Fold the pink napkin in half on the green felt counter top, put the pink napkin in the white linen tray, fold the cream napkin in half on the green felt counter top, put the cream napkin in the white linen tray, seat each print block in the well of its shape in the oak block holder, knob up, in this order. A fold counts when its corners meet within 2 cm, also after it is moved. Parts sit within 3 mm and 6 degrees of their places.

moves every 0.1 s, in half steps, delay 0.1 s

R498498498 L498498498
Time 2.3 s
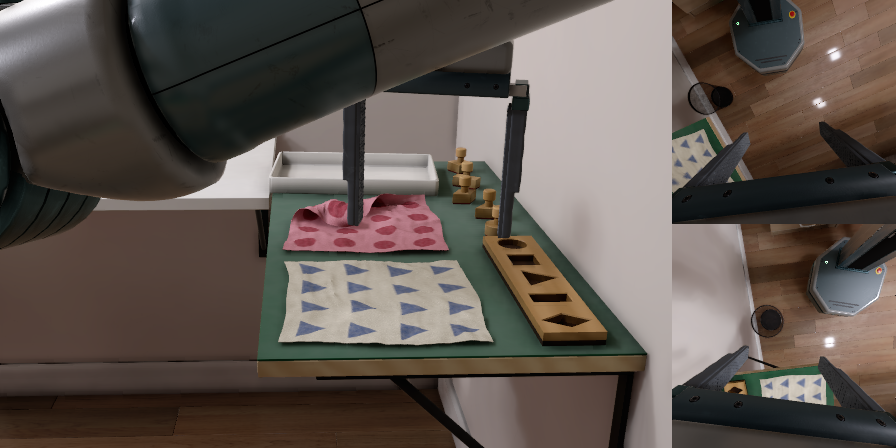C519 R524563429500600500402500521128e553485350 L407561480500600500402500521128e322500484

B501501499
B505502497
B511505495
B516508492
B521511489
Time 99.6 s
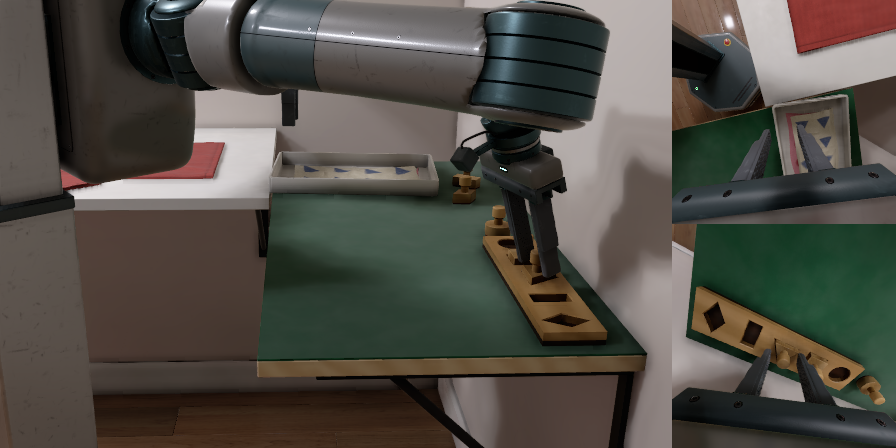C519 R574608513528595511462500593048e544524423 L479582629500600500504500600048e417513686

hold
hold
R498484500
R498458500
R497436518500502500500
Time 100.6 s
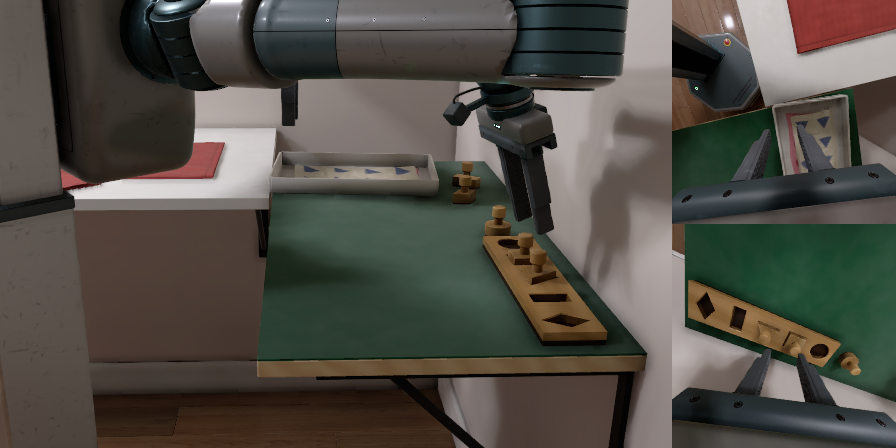C519 R573596526528595509471500596048e552518434 L479582629500600500504500600048e417513686

R493500630500522500500
R491502630500522500500e556468663
R493506628502522500500e542472662
R493506628502522498500e532480656
R492508614502518498500
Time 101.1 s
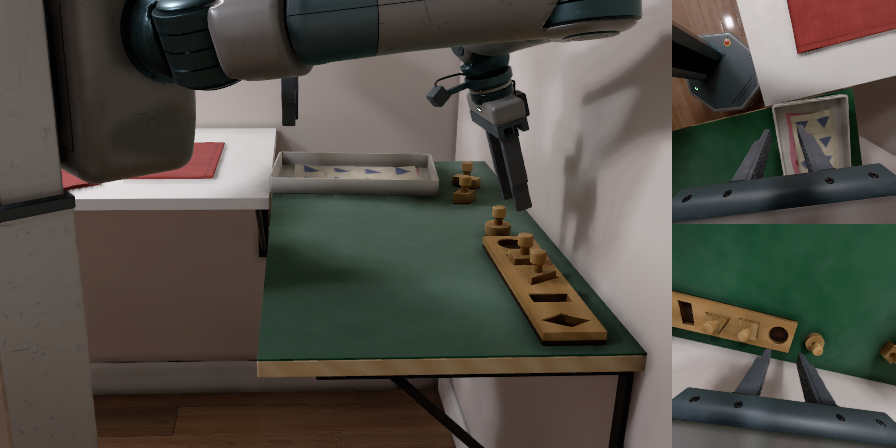C519 R573597553529596503487500599048e565510467 L479582629500600500504500600048e417513686

R493506596502512500500
R495506566502508500500
R496502536
hold
hold
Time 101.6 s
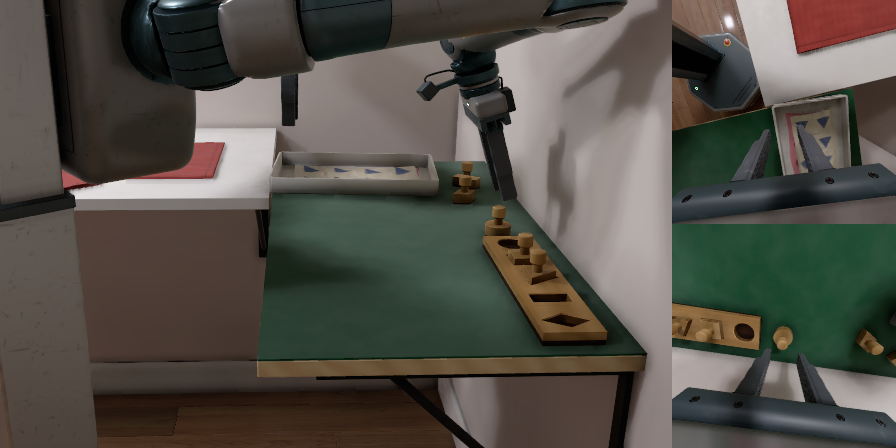C519 R572598569529596501495500600048e568509488 L479582630500600500504500600048e417513686

hold
hold
R494520492
R489540487498498500500
R489558485
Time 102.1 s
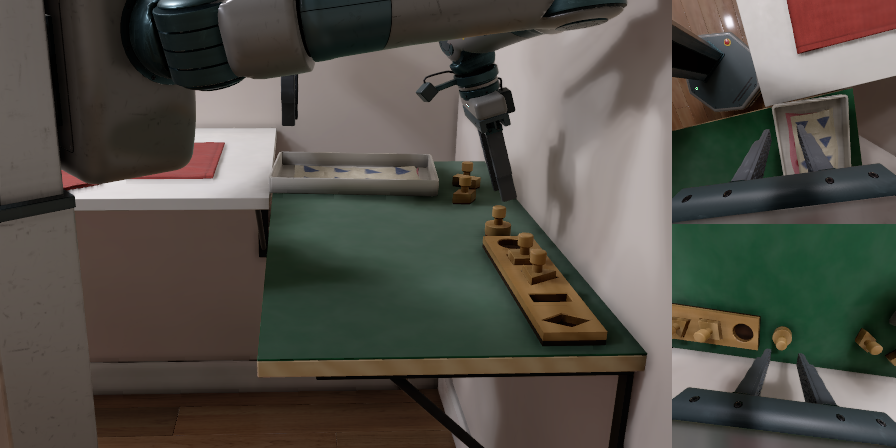C519 R572600569530595502495500600048e569509488 L479582630500600500504500600048e417513686

R492558492
R496542496500500500500
hold
hold
hold
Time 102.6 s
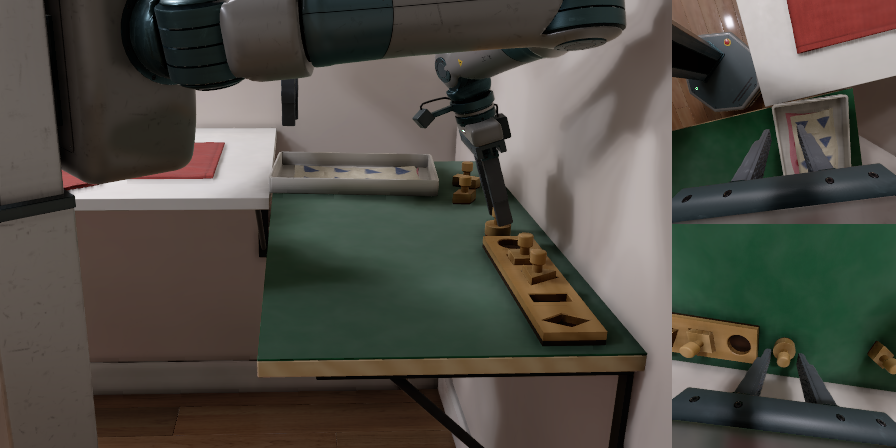C519 R571609567529596501494500600048e569515489 L479582630500600500504500600048e417513686

hold
R498498500500500500460
R498498500500500500460
R498498500500500500461
hold
hold
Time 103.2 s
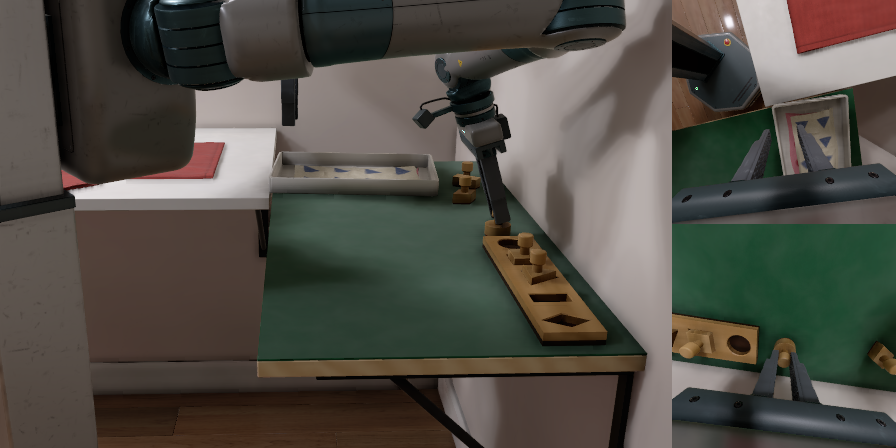C519 R571609567529596501494500600020e569515489 L479582629500600500504500600048e417513686

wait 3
R498484500
R498462500e498478496
R498432492e495462484
R499410480e492450470
R502410454e489458441
R504430424e486474415
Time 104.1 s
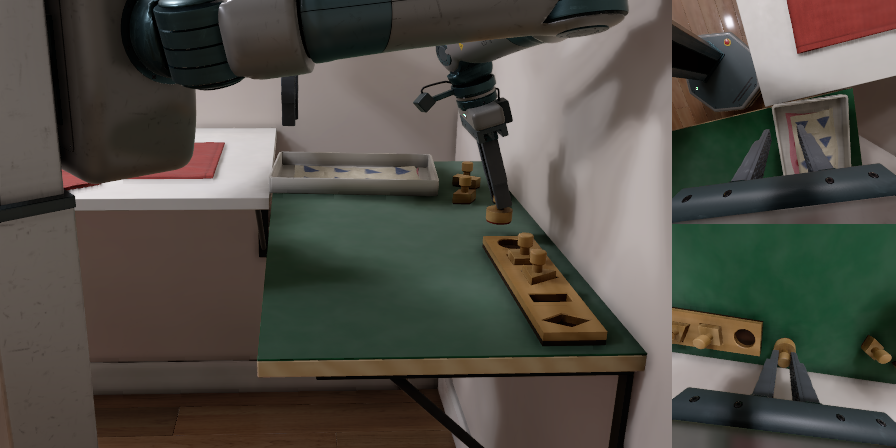C519 R571600566529596502494500600020e569510486 L479582630500600500504500600048e417513686

R507468404e485498399
R507508400e485518401
R506538418e488526425
R503552446
R499546474
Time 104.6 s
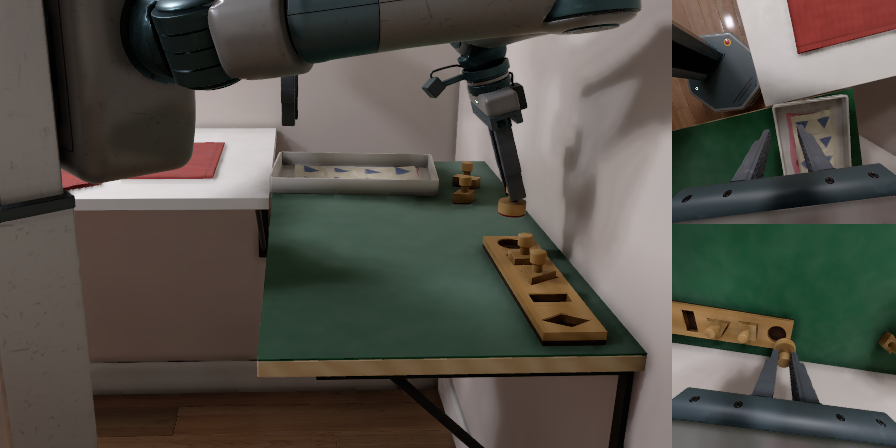C519 R572595549529596502494500600020e565509467 L479582629500600500504500600048e417513686

R499528490
hold
hold
R496498500
hold
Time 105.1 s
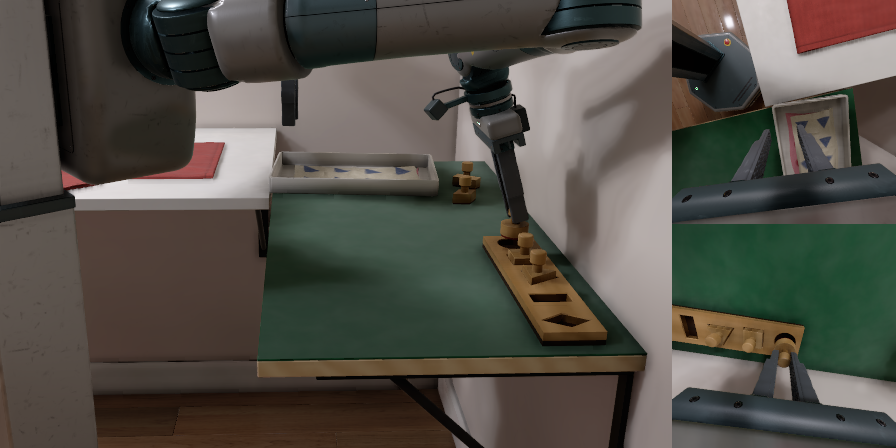C519 R572601546529596501494500600020e565512465 L479582629500600500504500600048e417513686

R496500502
R496508504
R496518506
R496524506
R498524504
R498522502502500498500
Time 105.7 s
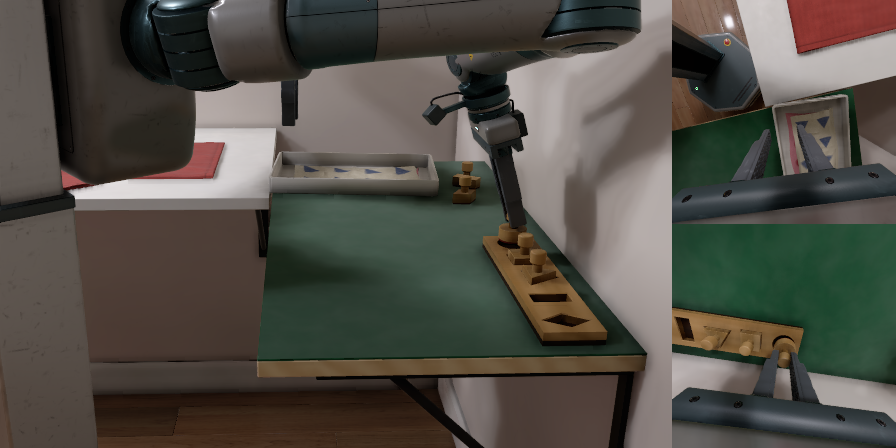C519 R572604547529596501494501600020e566513466 L479582629500600500504500600048e417513686

R498522498
R498524498
hold
hold
hold
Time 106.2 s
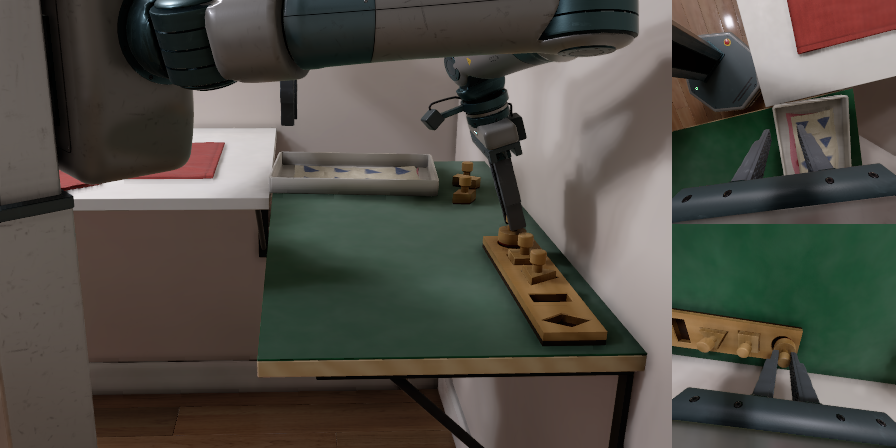C519 R572604547530595503494499600020e566514466 L479582629500600500504500600048e417513686

hold
R496514498
R496504498
R498494496
R498488494
R498486494
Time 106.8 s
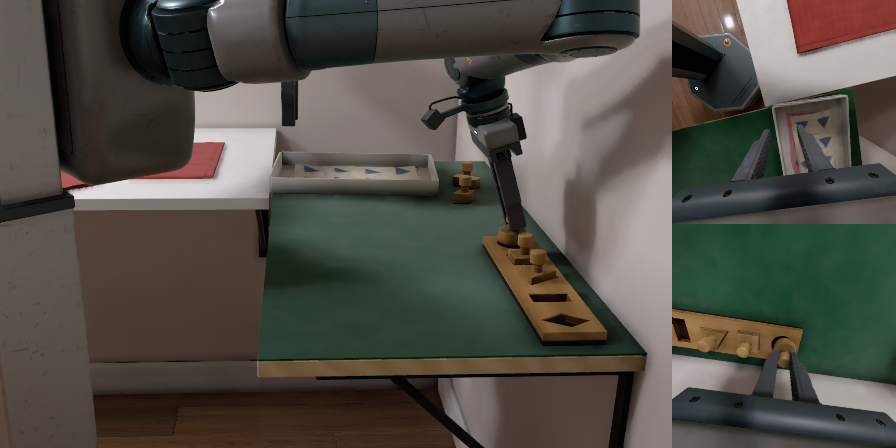C519 R572604547530595502494500600020e566514466 L479582630500600500504500600048e417513686

hold
hold
hold
hold
R498508498
R498516498498500502500
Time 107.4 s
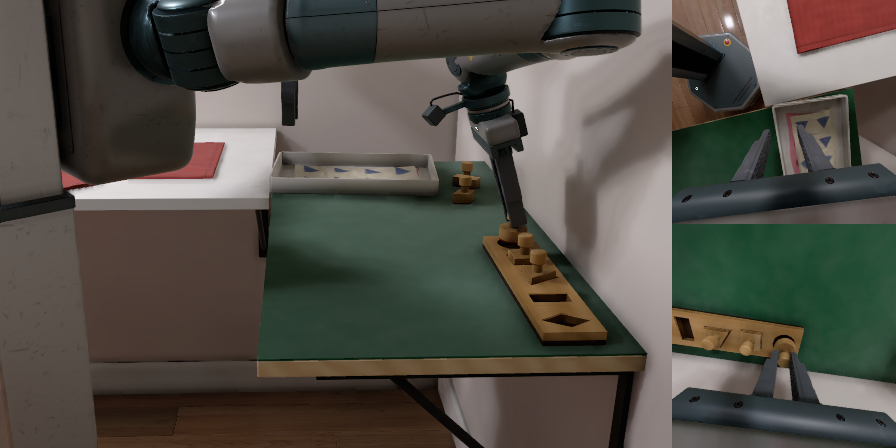C519 R572603546530595502494500600020e565514465 L479582629500600500504500600048e417513686

R498524496
R500524498
hold
R500508500
R498502500
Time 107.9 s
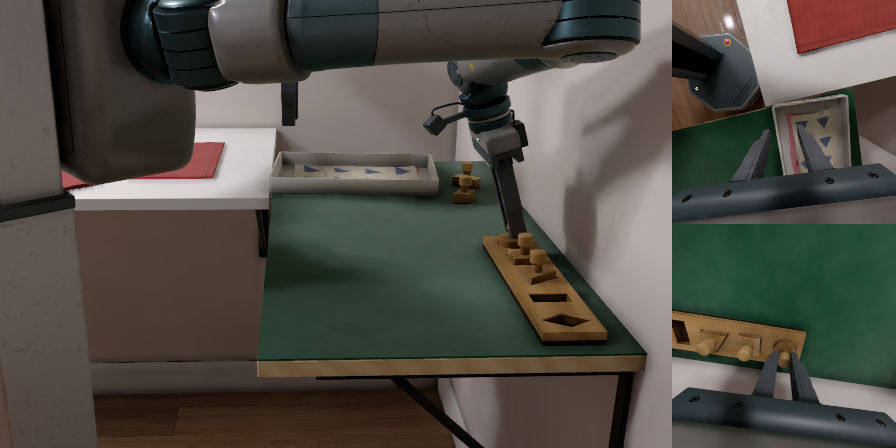C519 R572607546529596501494501600020e566516466 L479582629500600500504500600048e417513686

hold
hold
R498502500500500500528
hold
hold
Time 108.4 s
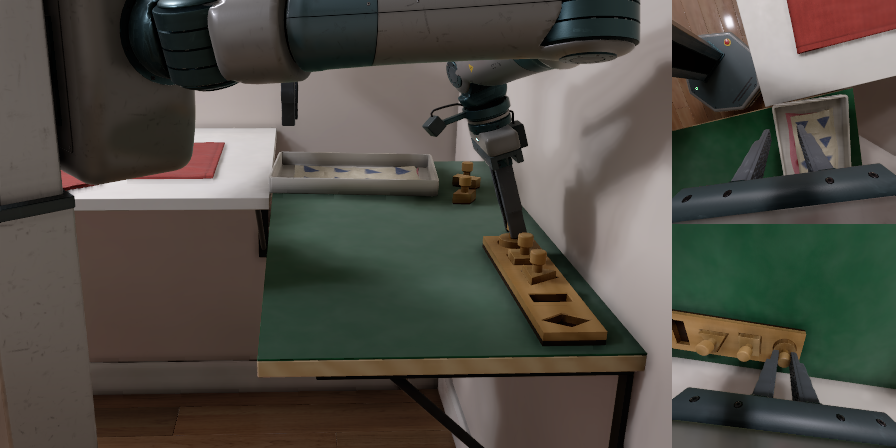C519 R572607546529596501494501600032e566516466 L479582629500600500504500600048e417513686

hold
hold
hold
R498482500
R498456502e498478498
R497434520500502500500e499460518
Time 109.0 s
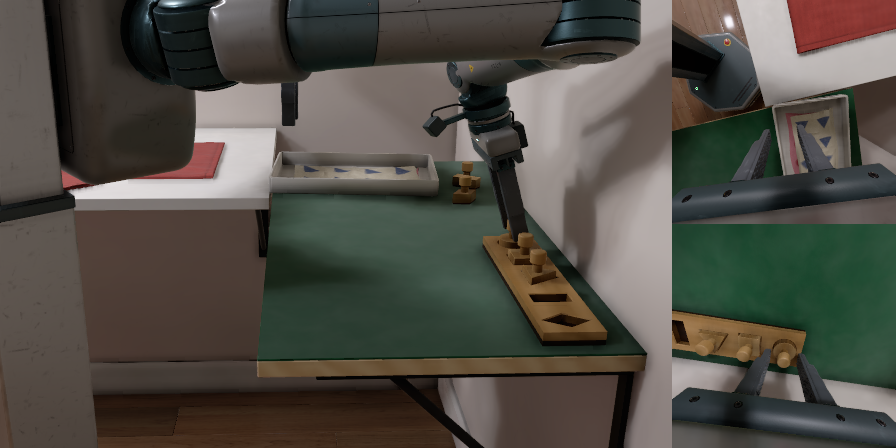C519 R572607546529596501494501600048e566516466 L479582629500600500504500600048e417513686

R495428552500504500500
R493444588500508500500
R494466616500512500500
R493486630500514500500
R493498634500516500500
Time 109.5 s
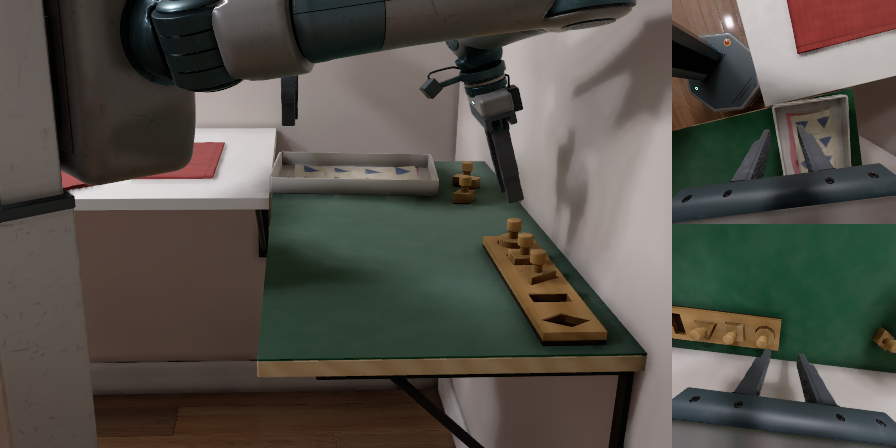C519 R572596560529596500499501600048e567508477 L479582629500600500504500600048e417513686

R491500634500516500500
R491500634502516498500e492500646
R491498634502516498500e484502643
R493500636502516498500e477504641
R493500636502516500500
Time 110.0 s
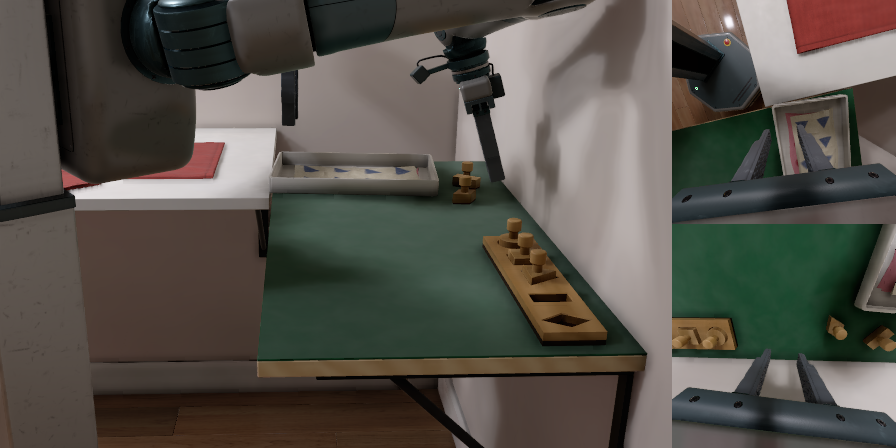C519 R571596588529596496511501599048e567507508 L479582630500600500504500600048e417513686

R493500636502514500500
R493500634502514500500
R493502634502516498500
R493504632502516498500
R493508630502516498500
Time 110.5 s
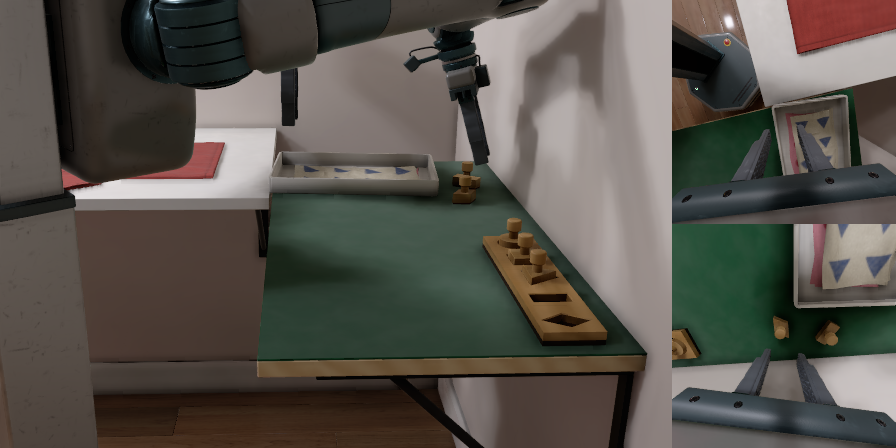C519 R570597617528596492523501597048e559510537 L479582630500600500504500600048e417513686

R494508618502512498500
R495508598
R496506568
hold
hold
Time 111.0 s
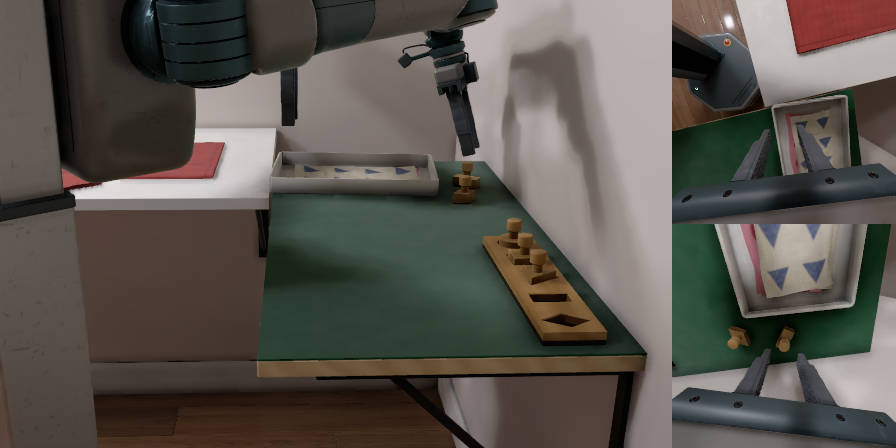C519 R569599639527596490530501596048e546517560 L479582630500600500504500600048e417513686

R502498500
hold
R500498498500500500500
hold
hold
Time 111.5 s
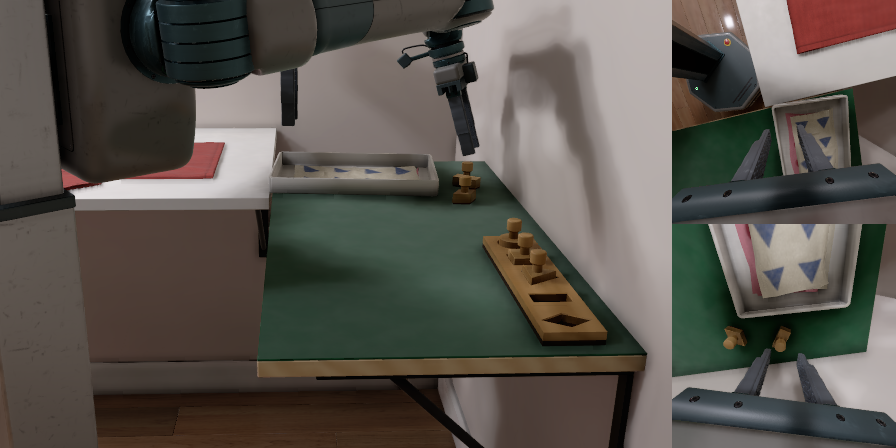C519 R569599640528596491529500596048e544517562 L479582630500600500504500600048e417513686

R497518490
R495538484
R495554484
R497554490
R498538494
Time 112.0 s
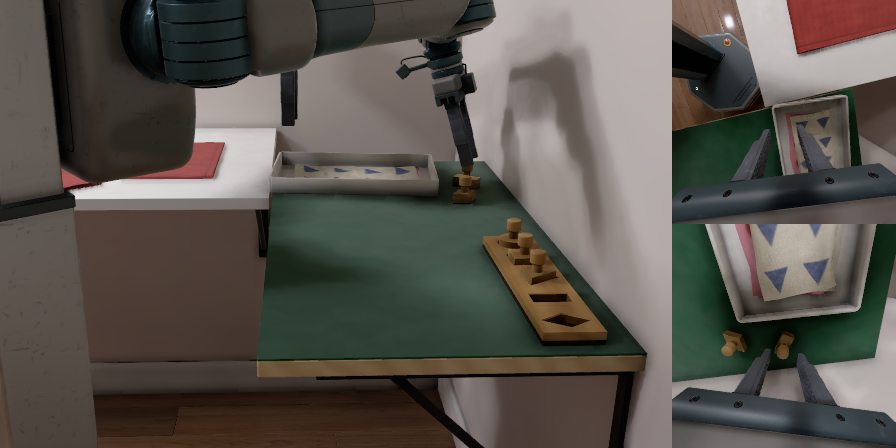C519 R568605638528596491529501596048e545520561 L479582630500600500504500600048e417513686

hold
hold
hold
hold
R500498498502500500460
R500498498502500500460
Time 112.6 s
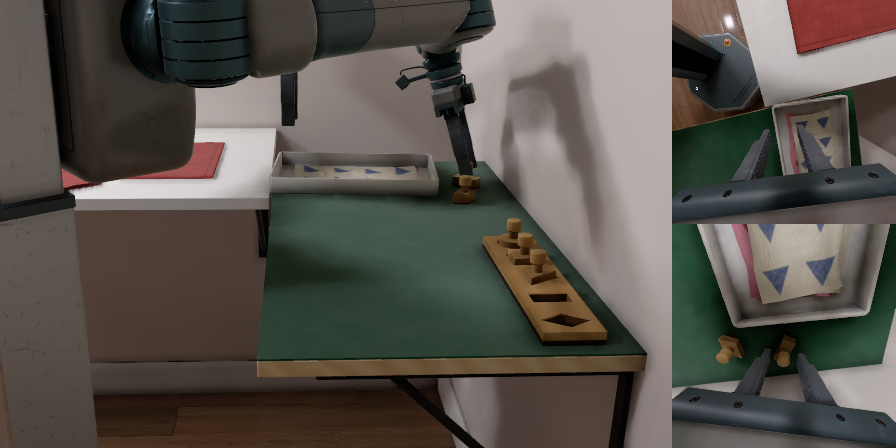C519 R568609638528596491529501596048e546523561 L479582630500600500504500600048e417513686

R500498498500500500473
R498498498
hold
hold
hold
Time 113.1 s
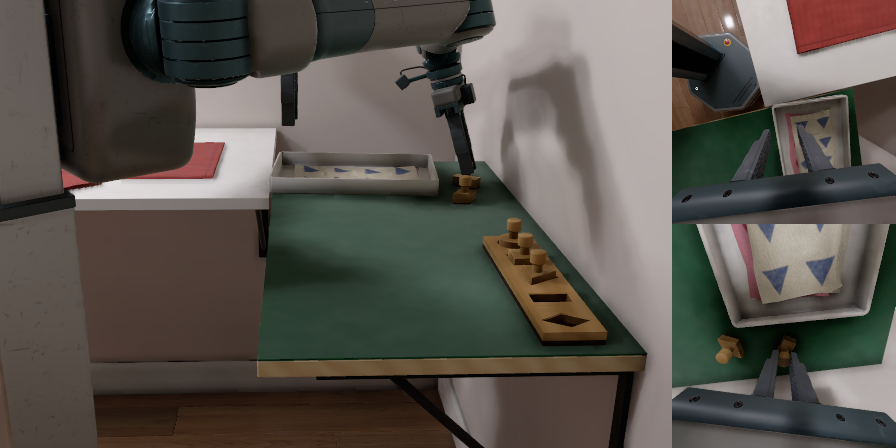C519 R568609638528596491529501596020e545523561 L479582630500600500504500600048e417513686

hold
R500482498
R500454496
R501424486
R500402464500498500500
R501408434500494500500
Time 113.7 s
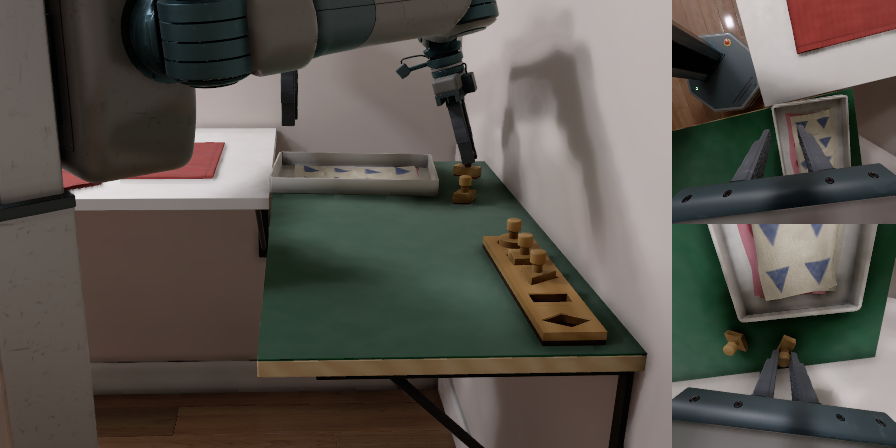C519 R568601637528596491529500596020e546519560 L479582630500600500504500600048e417513686

R505434400500488500500
R507464376500484500500e564454379
R507486362500482500500
R505494358498482502500 L500498498
R503500358498480502500
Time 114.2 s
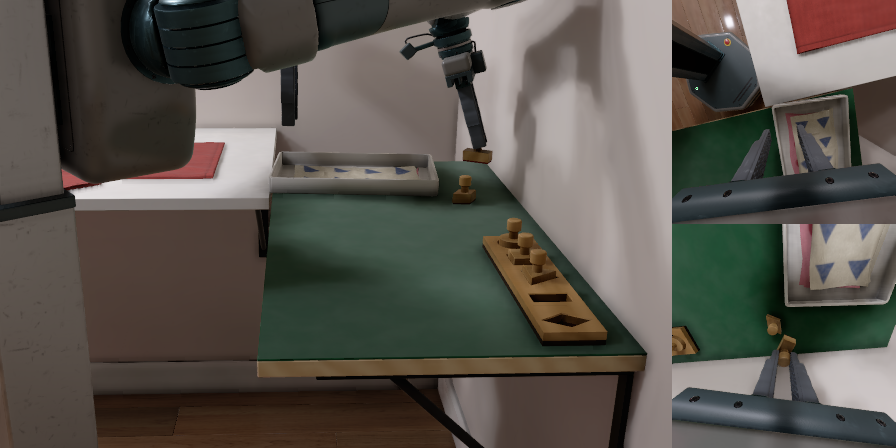C519 R570591616530595495520499598020e557507540 L479582630500600500504500600048e417513686

R503500360498480502500
R505500358498480502500
R505500358498480502500
R505500358498480500500e519498359
R505500360498480500500e512500356
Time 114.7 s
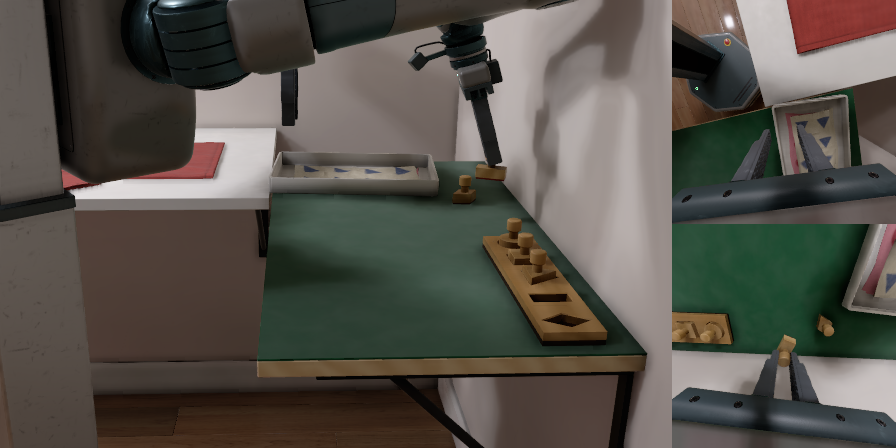C519 R571591587530596499505500600020e566505510 L479582630500600500504500600048e416513686

R505498362498480500500e504504354
R503500362498480502500e496510350
R503500362498480502500e486514347
R503498362498480500500
R503498362498480500500
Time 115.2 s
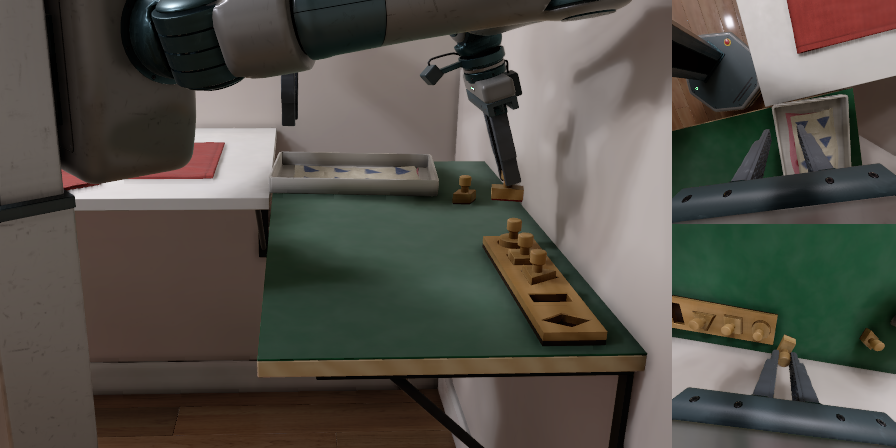C519 R572591558529596503490500600020e567506478 L479582630500600500504500600048e416513686

R503498362500480500500
R505498362500480500500
R503498362500482500500
R503498362498482500500
R503498362498484500500
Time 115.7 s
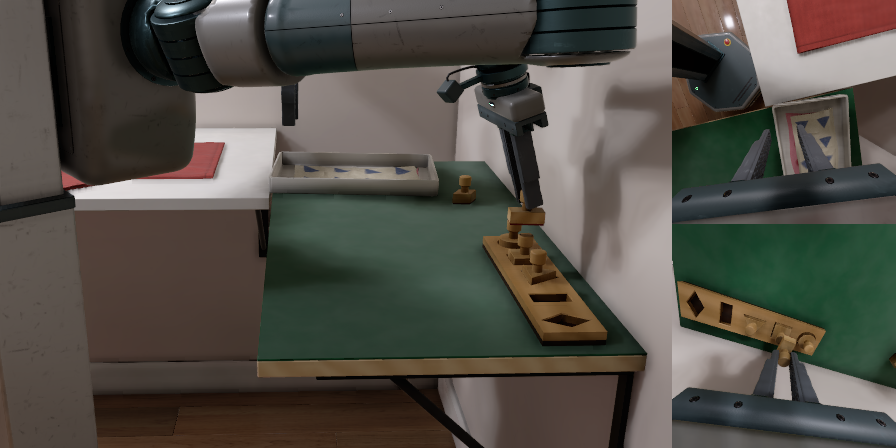C519 R573591529528596508476499597020e557514443 L479582629500600500504500600048e416513686

R503498362498486500500
R503508366
R503522374
R503540398
R502554432
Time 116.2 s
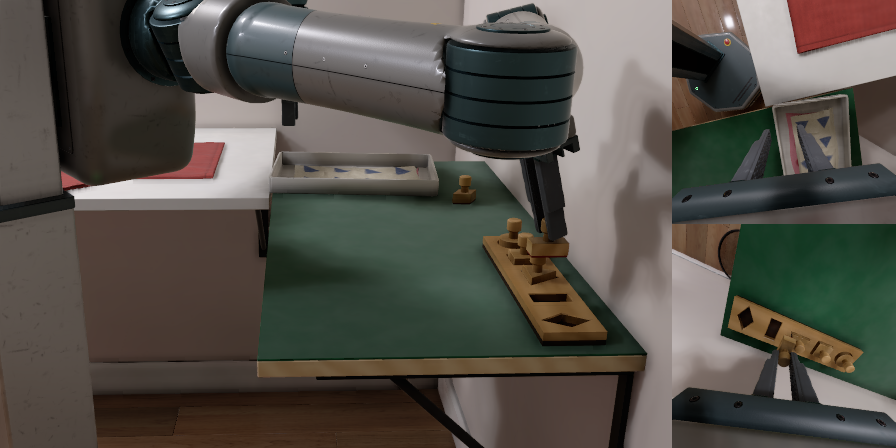C519 R574593501528596510468499595020e536528415 L479582629500600500504500600048e416513686

R500550466
R499532488
hold
hold
R496498500
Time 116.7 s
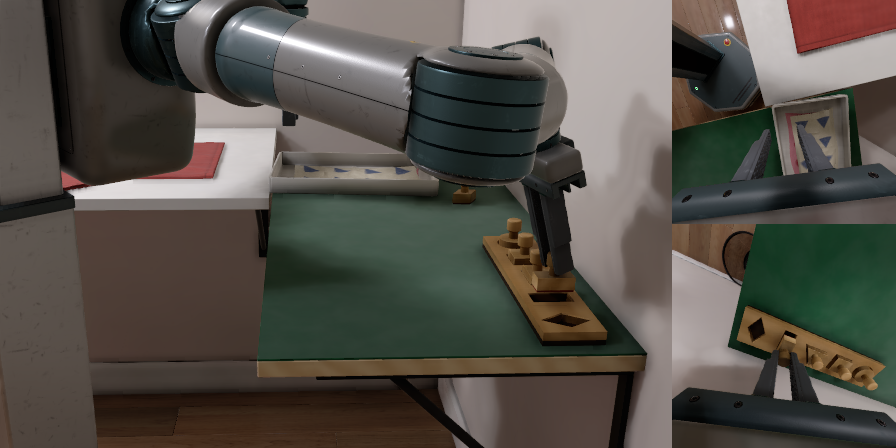C519 R575601495528596509468500595020e529532409 L479582630500600500504500600048e416513686

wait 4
R496496502
hold
hold
R498498502
hold
hold
R498510502500498498500
R498520504
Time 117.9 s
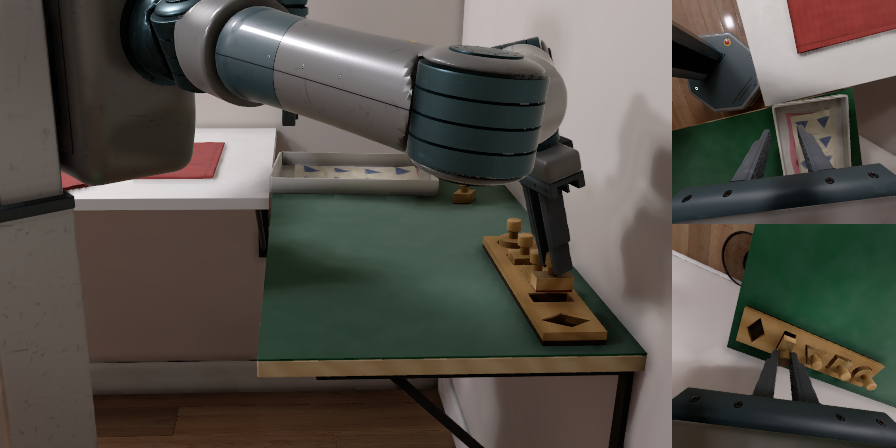C519 R574601495528596509468500595020e529532409 L479582629500600500504500600048e417513686

R498526504
R498524502
R498520502
R498518500
hold
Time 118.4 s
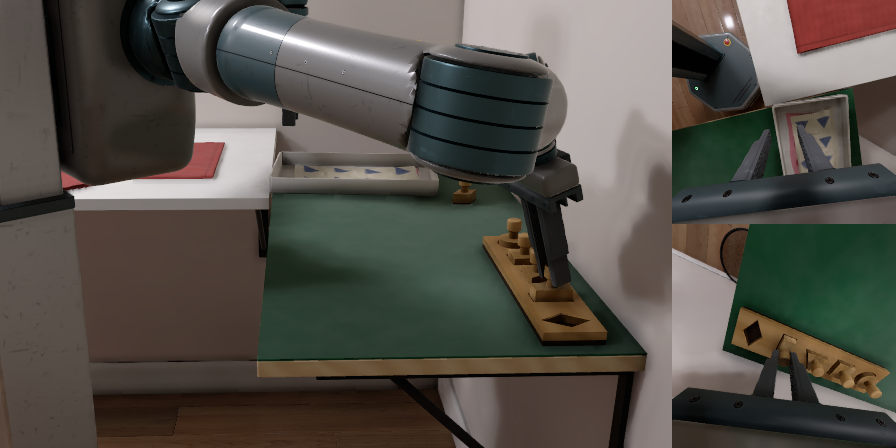C519 R575606496528595509468500595020e530532409 L479582629500600500504500600048e417513686

hold
R498502500
hold
hold
R498502500500500500528
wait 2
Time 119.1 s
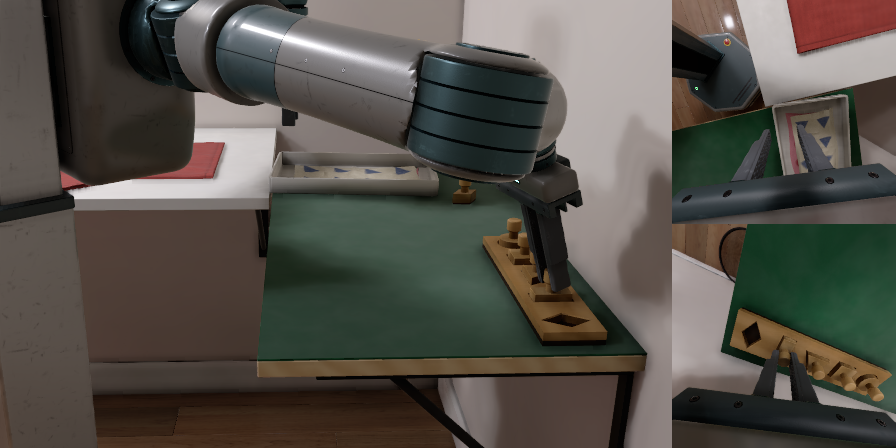C519 R574607496528595510468500595022e530531409 L479582629500600500504500600048e417513686

hold
hold
hold
R498482502
R498456502
R495436522
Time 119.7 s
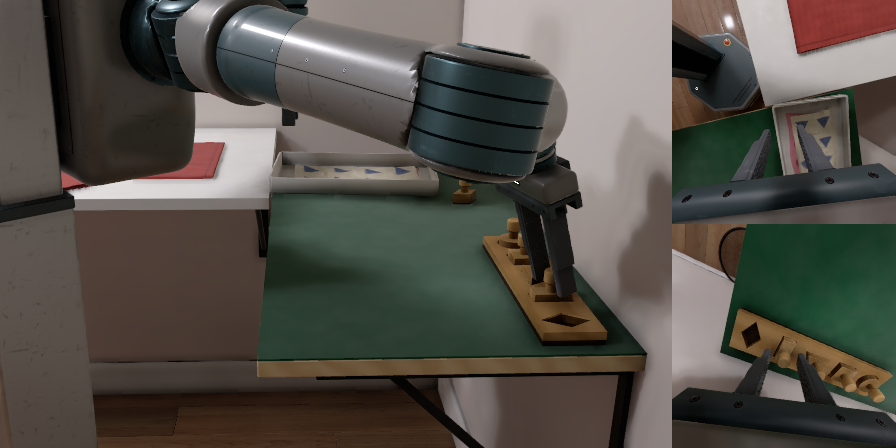C519 R574607496528595510468500595048e530531409 L479582629500600500504500600048e417513686

R489432556
R485448591
R486468617e603438604 Le500502500
R485486631
R485494635
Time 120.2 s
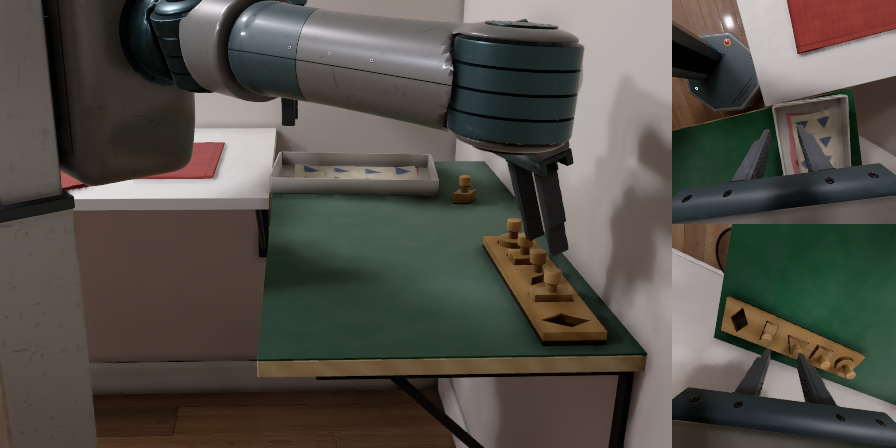C519 R573596508528595510468500595048e540526418 L479582629500600500504500600048e417513686

R483498635
R481500635
R481500637e572454654
R481500637e562460657
R483498637e550464657
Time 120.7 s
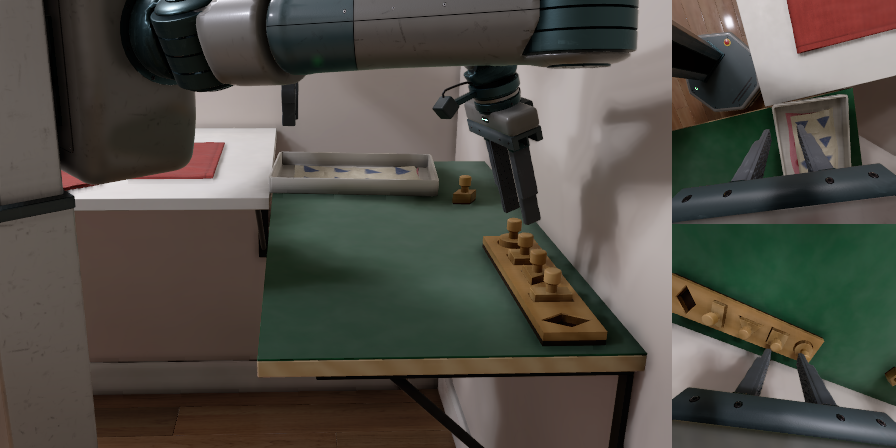C519 R570596536528596509468501595048e559513448 L479582629500600500504500600048e417513686

R481498637e540476652
R481498637e528480656
R483498637
R483498637
R483498637502502500500
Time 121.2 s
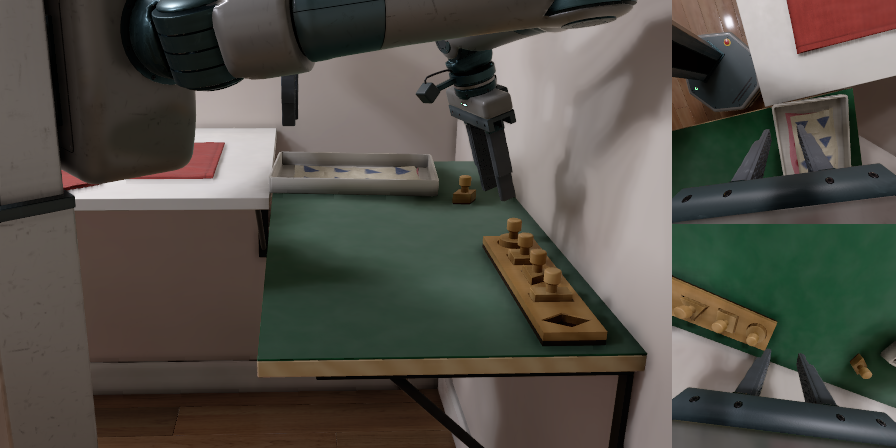C519 R567596565528596509468501595048e567507480 L479582630500600500504500600048e417513686

R483500635
R483502635e491502638
R483504633e483504637
R483504633
R484506621
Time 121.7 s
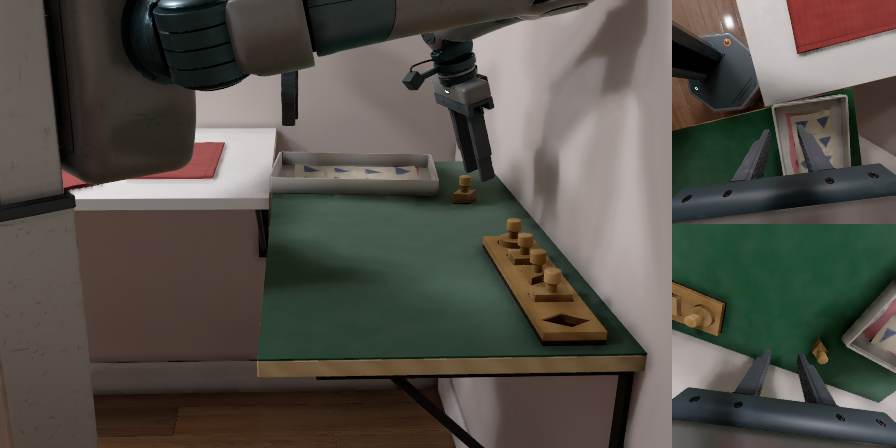C519 R565597594528596509469501595048e567507510 L479582630500600500504500600048e417513686

R487506601
R490506570
hold
hold
R500498502
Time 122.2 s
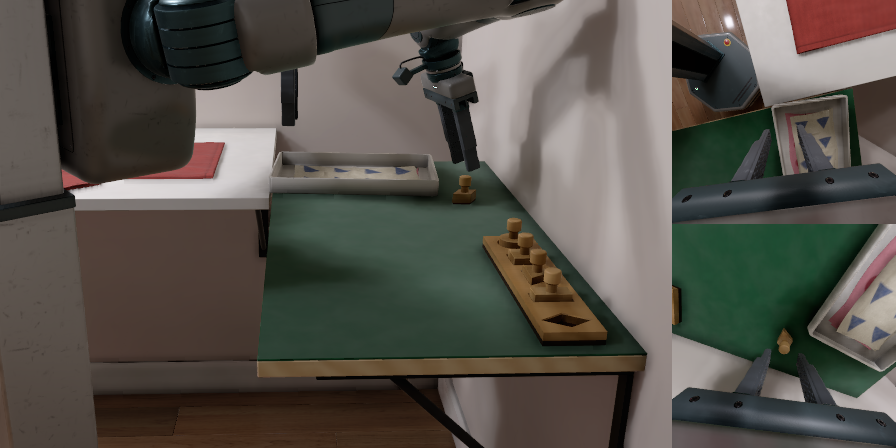C519 R562599613528596509469501595048e562509528 L479582630500600500504500600048e417513686

hold
hold
hold
hold
R500498496
R500498494
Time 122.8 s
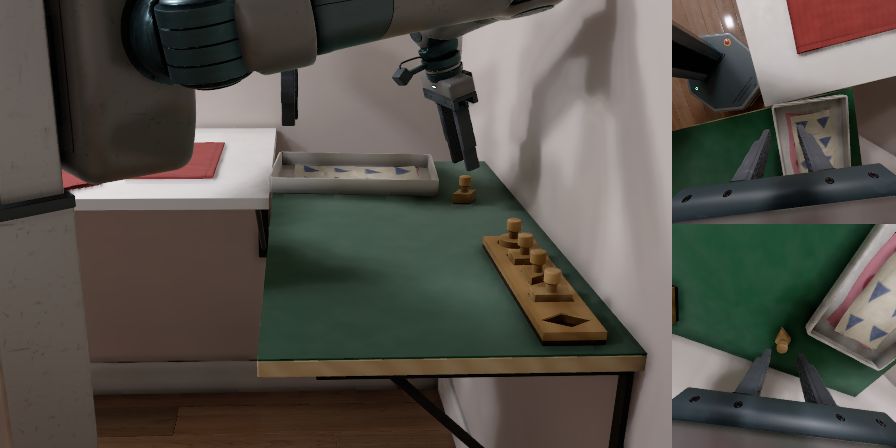C519 R562599614528595509469500595048e562509528 L479582630500600500504500600048e417513686

hold
R500498496
hold
hold
R502520496
R502542496
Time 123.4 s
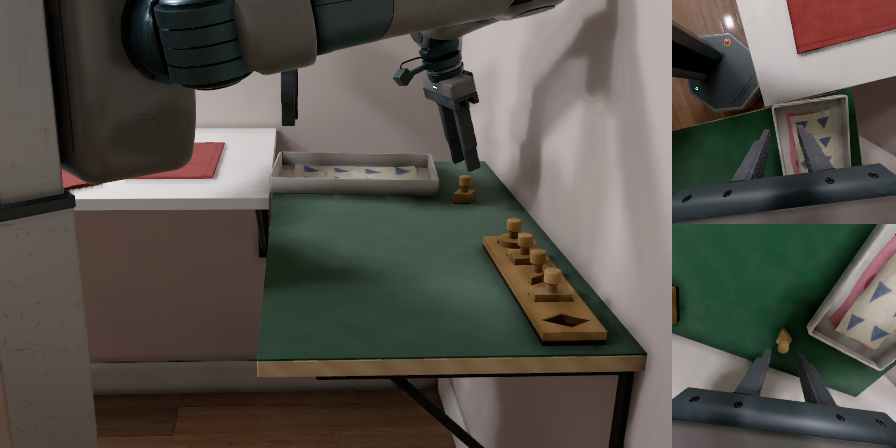C519 R563599613528595509469500595048e563509528 L479582630500600500504500600048e417513686

R502558496
R500556496
R500538498
hold
hold
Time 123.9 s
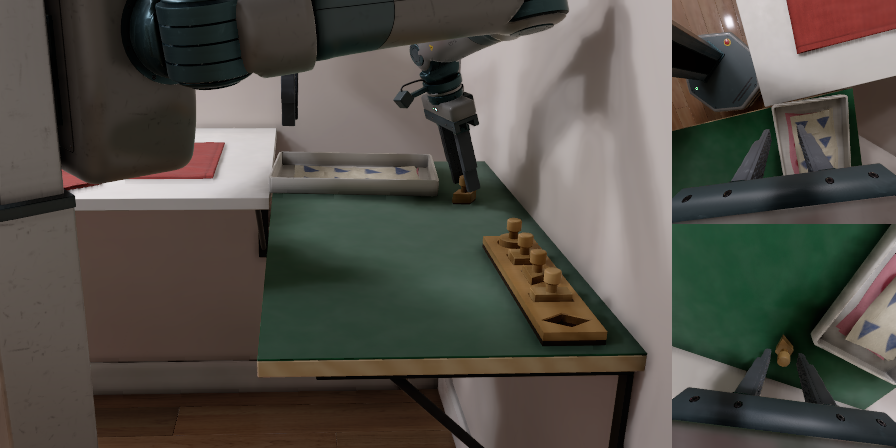C519 R563609613528596509469500595048e563515529 L479582630500600500504500600048e417513686

hold
R498498498500500500460
R500498498500500500460
R500498498500500500460
R500498498500500500479
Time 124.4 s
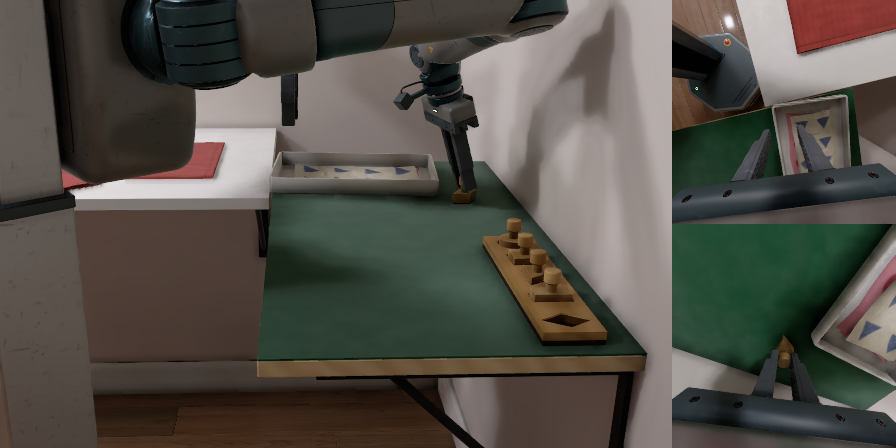C519 R563609613528596509469500595020e563516529 L479582630500600500504500600048e417513686

R498498498
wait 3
R498492498
R498468498
R500440494
R501412476500502500500e501446474
R503402450500504500500
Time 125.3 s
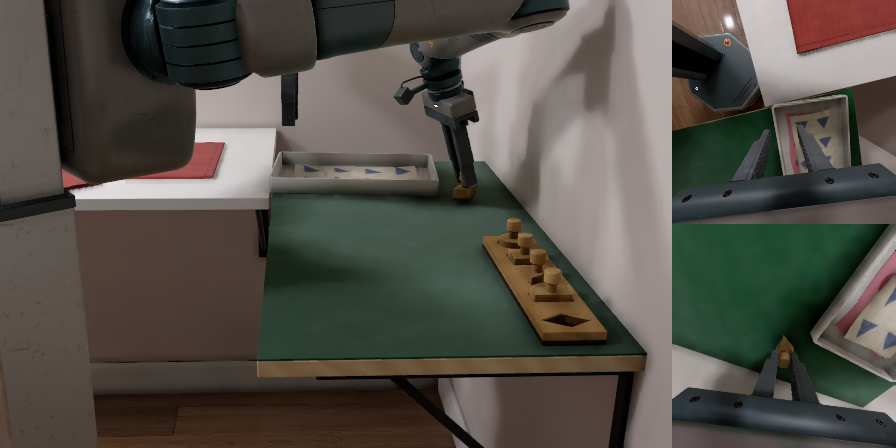C519 R563605613528595509469500595020e563513528 L479582630500600500504500600048e417513686

R507420414500510500500
R510452384500514500500
R513480365498516500500
R513492359498516500500
R513496359498518500500e513496376
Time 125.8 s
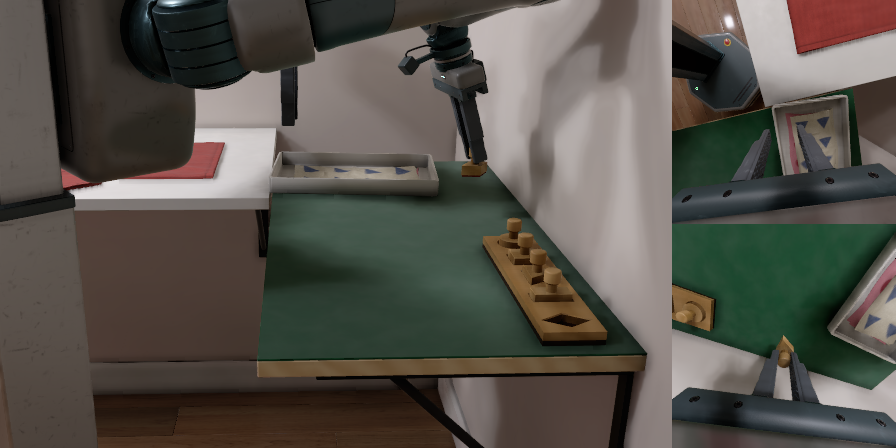C519 R565591596529595508475500597020e566504511 L479582630500600500504500600048e417513686

R511498358498518502500e507500376
R511500358498518502500e501504374
R511498358498518500500e495508374
R512500356498518500500e489514367
R511498358500518500500e481518365
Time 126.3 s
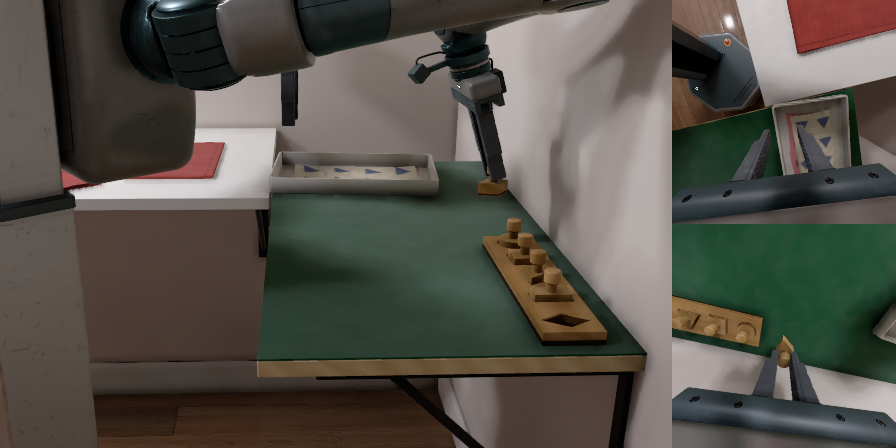C519 R568591566529596504487500599020e567504484 L479582630500600500504500600048e416513686

R511498358500518500500e473522362
R511498358498518500500
R511498358498516500500
R509498360498516500500
R509498360498518500500
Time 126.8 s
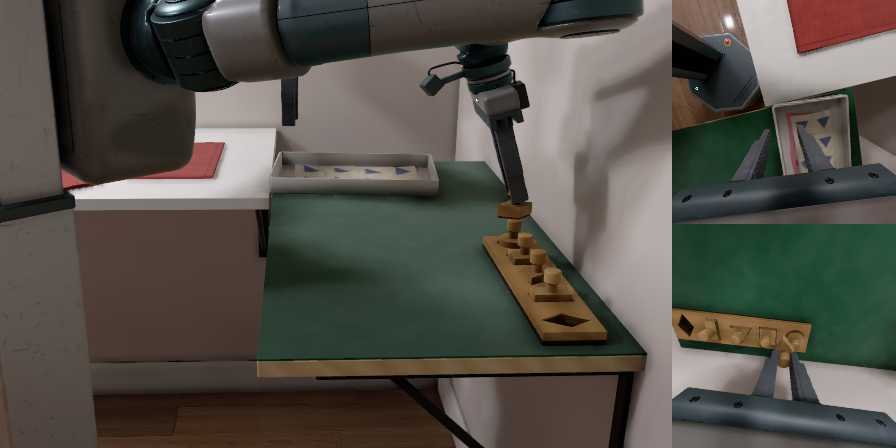C519 R571591537530595500500500600020e561509454 L479582629500600500504500600048e417513686

R509498360498518500500
R511498358498518500500
R511498358500516500500
R511498360500514500500
R509500360498512500500
